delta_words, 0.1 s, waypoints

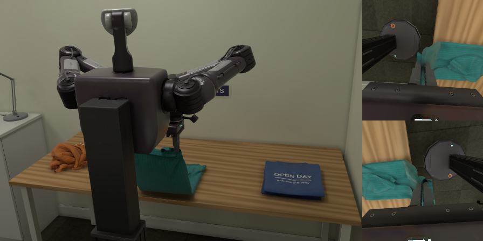R -49 636 1438, 0 100 0, -28 0 -96, 3. L -258 636 1502, 0 100 0, 29 0 96, 8. Base. Camera 938, -2 33 94, 100 5 0

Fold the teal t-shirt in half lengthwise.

R left 1 near 1 tipaway 0 close 3 L left 1 near 1 tipaway 0 close 1 B523498500
